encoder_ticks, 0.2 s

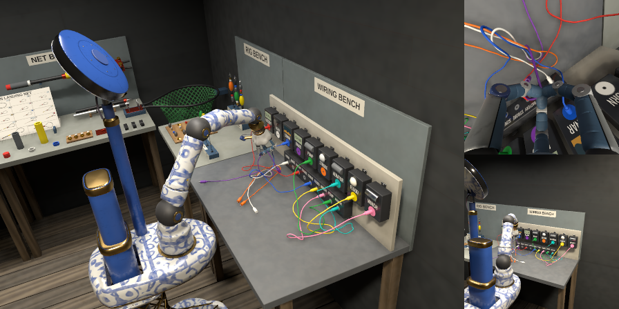R joints -23 30 1 78 4 50 -5, 612 268 977, 32 22 -92, 82 42 38, 0, tips 0 -8 132, 6 4 134, -5 3 132. Torso joints 439. Base. Camera -93 -1289 1930, 28 83 -49, 92 -37 -10
1783,2389,2064,2933,2097,2617,1989,0,0,-8,132,6,4,134,-5,3,132,439,0,0,2048

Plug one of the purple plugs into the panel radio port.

1807,2333,2062,2956,2112,2635,1988,0,0,3,125,-8,-5,121,7,-4,122,439,0,0,2048
